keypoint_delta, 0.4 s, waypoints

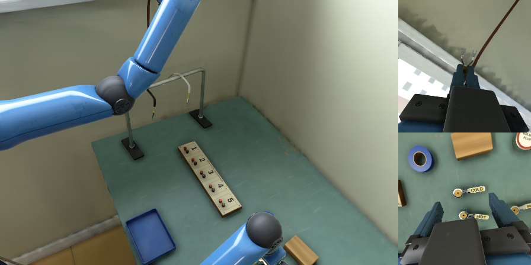R 225 795 334, 25 96 16, 57 -1 -82, 94. L -88 313 867, -37 47 80, -70 43 -57, 9. Camera 888, 3 70 71, 100 -5 0

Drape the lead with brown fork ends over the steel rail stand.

R500500500 L518594474508499504495506494
